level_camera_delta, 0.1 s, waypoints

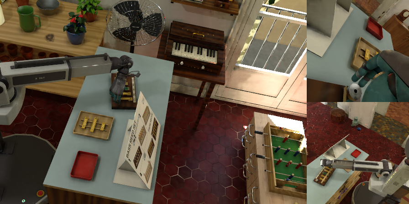R 10 1511 1294, 1 100 0, -33 0 -95, 33, tips 15 23 122, 24 72 123, 6 71 123, -8 31 78, -18 32 70. Base. Camera 1584, 11 75 65, 99 -14 0

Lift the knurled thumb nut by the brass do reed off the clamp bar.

R499501500500502501501t500500500i500500500m500500500r500500500l500500500 B500501500
